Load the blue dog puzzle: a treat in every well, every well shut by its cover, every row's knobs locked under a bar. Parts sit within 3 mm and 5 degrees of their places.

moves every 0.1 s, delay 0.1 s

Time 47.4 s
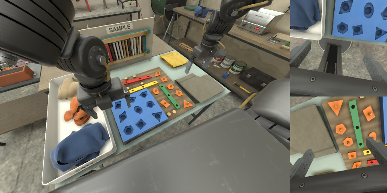C554 R567586356500600500407500463110e605490313 L467579289500600500593500538110e407494282

hold
L500499500
L500497500
Re500498503 L500495500e500495500
Re501496504 L500492499e500492501
Re501494506 L500490499e500489501
R500502499e501494507 L500488500e500487501
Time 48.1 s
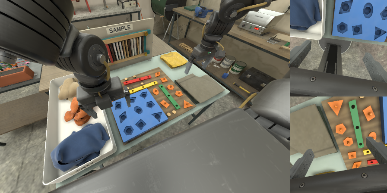C554 R567587356500600500407500463110e605490314 L467579290500600500593500538110e407493282

Re500493507 L500485500e500485500
Re500492508 L500483500e500483500
Re500491509 L500481500e500481500
Re500490510 L500480500e500479501
Re500490511 L500478500e500478501
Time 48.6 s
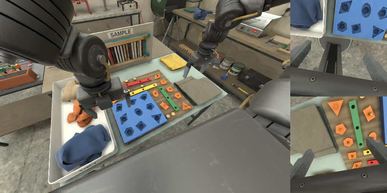C554 R567596356500600500407500463110e605495318 L467579290500600500593500538110e407494282

Re500490511 L500477499e500477500
Re499490511 L500476500e500477499
Re499490510 L500476500e500477499
Re499490510 L499476500e499477499
Re499491510 L499476499e499476499
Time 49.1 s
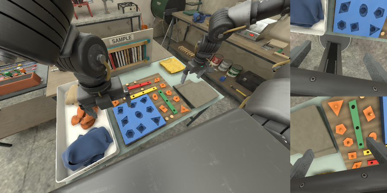C554 R567607356500600500407500463110e605501323 L467579290500600500593500538110e407494282

Re498490511 L500476499e500476499
Re498490511 L500476500e500476500
Re497490511 L500477500e500477501
Re498491510 L500479500e500478502
R500499500e497491510 L500481500e501479502
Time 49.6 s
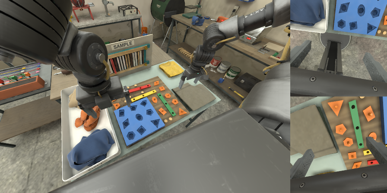C554 R567617356500600500407500463110e604506328 L467578289500600500593500538110e407492282

Re498492508 L500482500e500481501
Re498493507 L500484500e500484501
Re498495505 L500487499e500487500
Re499496504 L500488499e500489500
R500499500 L500491500e500491500
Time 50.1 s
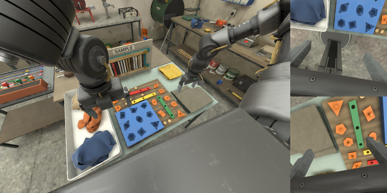C554 R567628356500600500407500463110e602513332 L467579290500600500593500538110e407494282

L500493500e500494500
hold
hold
hold
B500500501
B500500509
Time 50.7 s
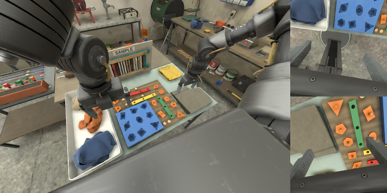C554 R567630356500600500407500463110e602515333 L467579289500600500593500538110e407494282

B500500523
R498499500 B500500539
L496500500 B500500552
L496500499 B500500564
R497499500 B500500570
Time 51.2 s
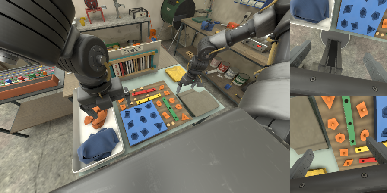C554 R566630356500600500407500463110e601515333 L467579289500600500593501538110e406494282

B500500575
B500500574
B500500570
B500500563
B500500553
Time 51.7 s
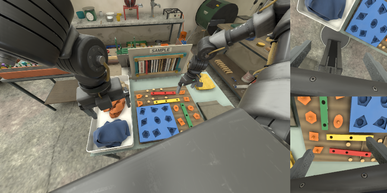C554 R566630357500600500407500463110e602515334 L467579289500600500593500538110e407494282

B500500541
B500500525
R502500499
R503500499
hold
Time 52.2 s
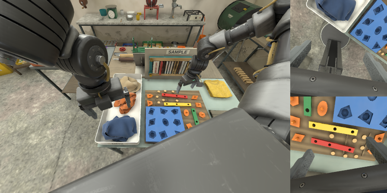C554 R566630356500600500407500463110e602515334 L467579289500600500593500538110e407494282

hold
L500500501
R499499500
L499500500
hold
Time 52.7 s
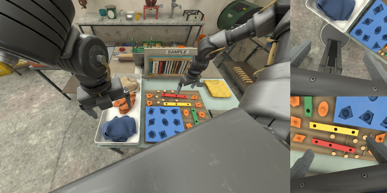C554 R567630356500600500407500463110e602515333 L467579290500600500593500538110e407494282

hold
hold
hold
hold
R501499500
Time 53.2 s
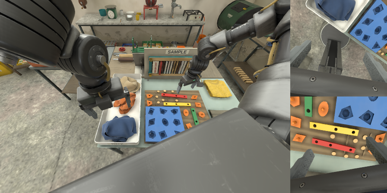C554 R567630356500600500407500463110e602515333 L467579289500600500593500538110e407494282

R505498501501501500500
R510497503501503500500
R515495505502504500500
R520494506502505499500e512496490
R524493506503506499500e513495488
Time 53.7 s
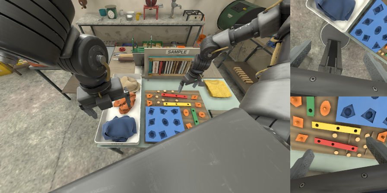C554 R570629358500600501406500466110e605514331 L467579290500600500593500538110e407494282

R528493506503508500500e517496485
R532493506503509500500e522498481
R536493504503510500500e524500479
R538495502503511501500e526503477
R538497500503511501500e528505475
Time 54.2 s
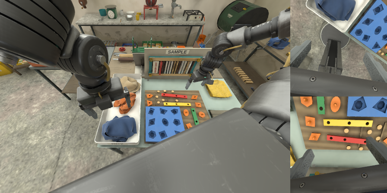C554 R584625360501600506402502478110e615513323 L467579289500600500593500538110e407494282

R539501497503512502500e529509473
R538504494502512502500e529513473
R536509491501512503500
R532514489500512504500
R528521487500512505500e525526475
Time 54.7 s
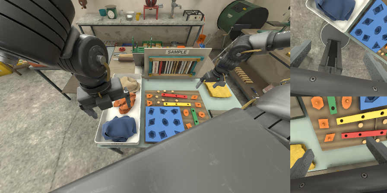C554 R603627359498599510400498498110e629518310 L467579290500600500593500538110e407494282

R523526486499511505500e523533478
R517531484498510505500e521537480
R511535484497509505500e516538485
R503539485497507506500e513542488
R494542487496505506500e508543495
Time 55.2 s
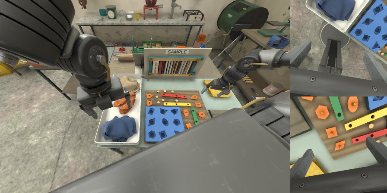C554 R613640352491599509402490517110e639534300 L467579290500600500593500538110e407494282

R485542490496503506500e503544501
R479542491496501505500
R473539495496499505500e495541509
R469536498496497504500e490538514
R464533502496495503500e485534520
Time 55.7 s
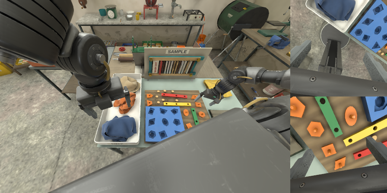C554 R606660346481598502404481522110e640554300 L467579290500600500593500538110e407494282

R464529504497493502500e482528524
R463524508497491501500e479524526
R465519511498491500500e477521527
R467514514499490499500e475515529
R471510516500490497500e474508530
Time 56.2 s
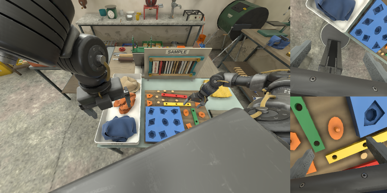C554 R589674350478597495403479511110e631569312 L467579289500600500593500538110e407494282

R474506519501489496500e473503530
R477502520502490495500e474500528
R481498522502490495500e474496527
R485496522503491495500e477493523
R489493523503491495500e478491521
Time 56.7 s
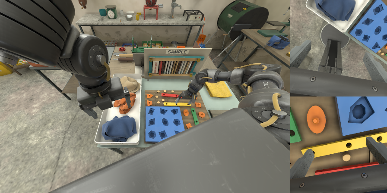C554 R577676359485599493401485494110e618571326 L467579289500600500593500538110e407494282

R492492521503492494500e479489520
R493491521503493494500e480489518
R495491519503494494500e483489514
R497491517503495495500e486490511
R498492514503496496500e489491509
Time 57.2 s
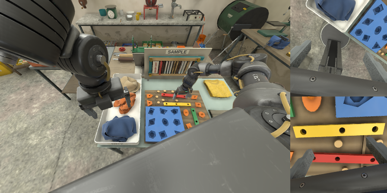C554 R572673369495600497402495480110e608566335 L467579290500600500593500538110e407494282

R499493512502497497500e492493506
R500495508502498498500e494495505
R500497504
hold
hold
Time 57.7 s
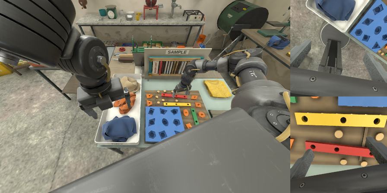C554 R572670374500600500403500476110e604563338 L467579290500600500593500538110e407494282

R500500500500500500460
R500504500500500500460
R500509500500500500460
R499515500500500500460
R500519500500500500460
R500522500500500500460
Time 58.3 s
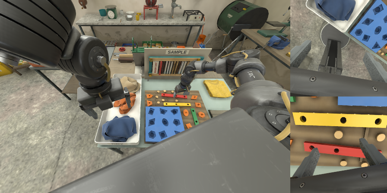C554 R572673375500600500403500476077e603565339 L467580290500600500593500538110e407494282

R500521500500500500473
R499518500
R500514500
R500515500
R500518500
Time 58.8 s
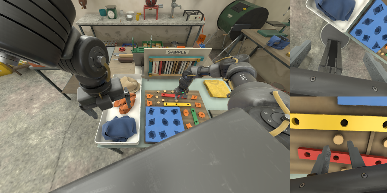C554 R572683375500600500403500475036e600571339 L467580289500600500593500538110e407494282

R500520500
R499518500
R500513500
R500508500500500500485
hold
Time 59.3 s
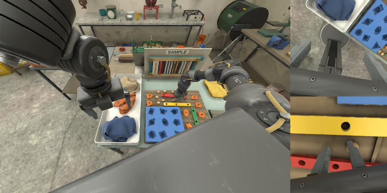C554 R572691375500600500403500475036e596577339 L467580289500600500593500538110e407494282

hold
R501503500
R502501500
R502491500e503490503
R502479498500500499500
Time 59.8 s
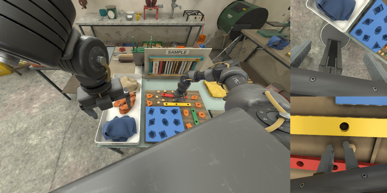C554 R572691375499600500403499475021e596577340 L467580290500600500593500538110e407494283

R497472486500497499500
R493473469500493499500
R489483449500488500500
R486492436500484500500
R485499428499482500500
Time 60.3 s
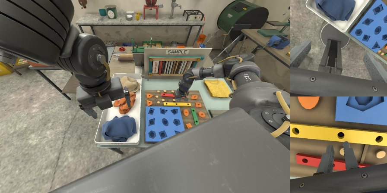C554 R570681367501600500405501470021e605568337 L467579290500600500593500538110e407494282

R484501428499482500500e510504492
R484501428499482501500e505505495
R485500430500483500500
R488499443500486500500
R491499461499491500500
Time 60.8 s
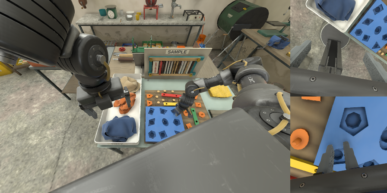C554 R562681330500600500419501441021e609570333 L467579289500600500593500538110e407494282

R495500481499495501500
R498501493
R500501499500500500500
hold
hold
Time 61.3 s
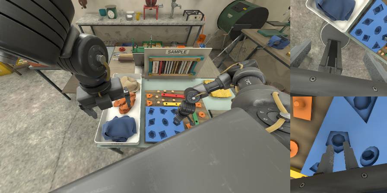C554 R560680319500600500425500434021e609573333 L467579289500600500593500538110e407494282

hold
R501500509500501500515
R502500521500503500500
R504500538500506500500
R505501551500508500500
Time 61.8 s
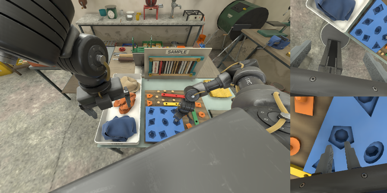C554 R560680325500600500423500436032e609573333 L467579290500600500593500538110e407494282

R506501559500509500500e494490507
R505501560500509500500e490492509
R505500561500509500500e487494510
R506500560500509500500e484497511
R506500561501509500500
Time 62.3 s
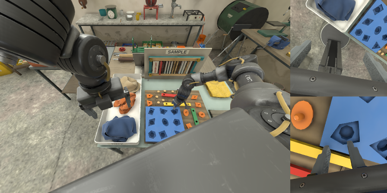C554 R563681350500600499415500447036e605569336 L467579290500600500593500538110e407494282

R506500558501509500500
R504499546500507500500
R502499531500505500500
R501500516
R501500506501501499500
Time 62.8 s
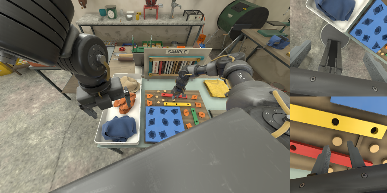C554 R565681374499600499409499458036e596570341 L467579289500600500593500538110e407494282

hold
hold
hold
R500508499
R501517499
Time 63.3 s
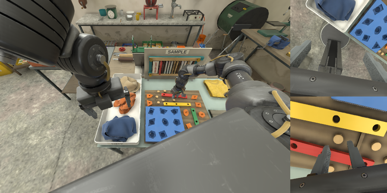C554 R565681376500600500409500459036e595570342 L467579290500600500593500538110e407494282

R501523498
R500523500
R500518499
R499511500500500500485
R500505500
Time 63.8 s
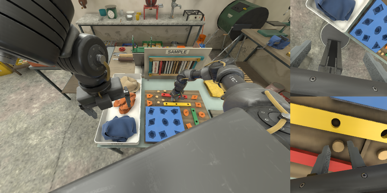C554 R566691376500600500409500459036e592576342 L467579289500600500593500538110e407494282

hold
hold
R500498499
R500488499e506488500
R500477497e511481500
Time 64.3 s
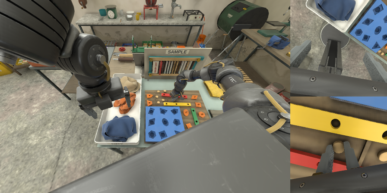C554 R565691376500600500409500459023e591577342 L467579290500600500593500538110e407494282

R499471486500498500500e521477496
R497474469500495500500e525481493
R495484450500492500500e529486488
R494493435500490500500e527493486
R493499427500489500500e523500486
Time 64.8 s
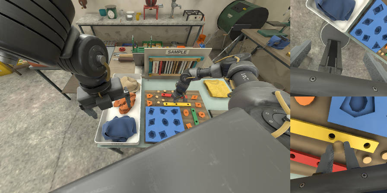C554 R564681362500600500412500453023e601569339 L467579290500600500593500538110e407494282

R493500424499489500500e518503488
R492500425499489500500e513507490
R493500430499489500500e507510493
R494500444500491501500e503509495
R496500461500494501500e502507497
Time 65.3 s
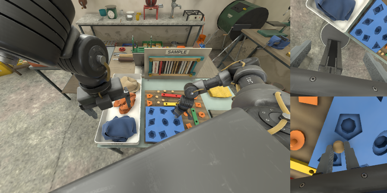C554 R561681327500600500422501437023e609571334 L467579290500600500593500538110e407494282

R497500480e500505498
R499501492499499500500
hold
hold
hold
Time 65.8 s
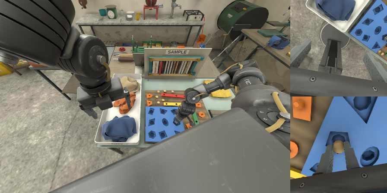C554 R560681319500600500425500434023e609573333 L467579289500600500593500538110e407494282

R500507500500498500500
R501515499500496500500
R501518499
R501515500500498500500
R499510500
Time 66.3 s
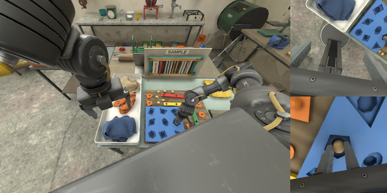C554 R560686319500600500427500432023e608576333 L467579289500600500593500538110e407494282

R499506499500500500505
R499502500
hold
hold
R500498500
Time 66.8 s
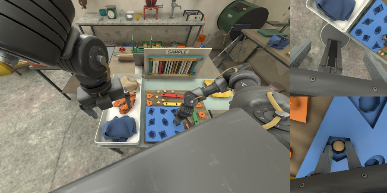C554 R560688319500600500427500431028e607578332 L467579290500600500593500538110e407494282

R500489500
R500480502
R501480513501501500500
R502488527501503501508
R504495547502505502500
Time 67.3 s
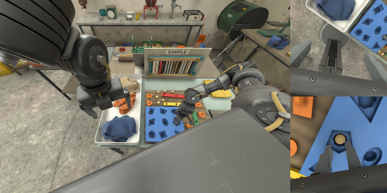C554 R560682322500600501427500432028e609574333 L467579290500600500593500538110e407494282

R505499562502507502500e501487504
R506500572503509502500e495489507
R505500572504509502500e491491509
R505499572504508502500
R505499573504508503500
